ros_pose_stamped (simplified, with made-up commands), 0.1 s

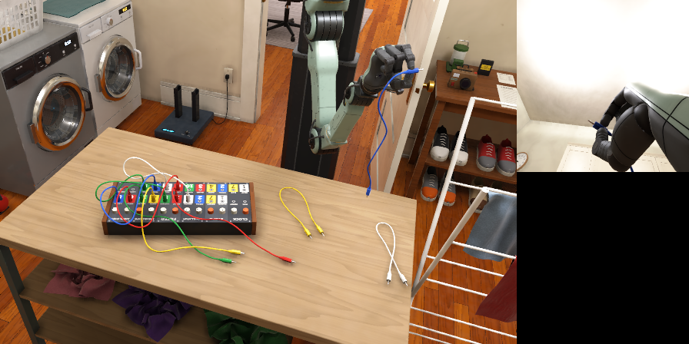R 548 295 535, 83 52 19, -11 -18 98, 0, tips 23 43 129, 25 66 131, 9 53 77, -13 51 68. Base. Camera 1662 220 993, -77 -20 -60, -30 95 6
pose: {position: {x: 0.5480, y: 0.2945, z: 0.5353}, orientation: {x: 0.336, y: 0.540, z: 0.693, w: 0.340}}
gripper: {position: 0.0000}
thumb: {thumb_x: 0.0234, thumb_y: 0.0426, thumb_z: 0.1289}
index: {index_x: 0.0248, index_y: 0.0656, index_z: 0.1311}
middle: {middle_x: 0.0085, middle_y: 0.0534, middle_z: 0.0766}
ring: {ring_x: -0.0134, ring_y: 0.0515, ring_z: 0.0679}
base: {forward: 0.0000, left: 0.0000, turn_left: 0.000}

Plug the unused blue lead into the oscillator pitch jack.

pose: {position: {x: 0.5640, y: 0.2747, z: 0.5354}, orientation: {x: 0.328, y: 0.551, z: 0.668, w: 0.376}}
gripper: {position: 0.0002}
thumb: {thumb_x: 0.0268, thumb_y: 0.0667, thumb_z: 0.1138}
index: {index_x: 0.0301, index_y: 0.0428, index_z: 0.1142}
middle: {middle_x: 0.0085, middle_y: 0.0534, middle_z: 0.0765}
ring: {ring_x: -0.0134, ring_y: 0.0515, ring_z: 0.0678}
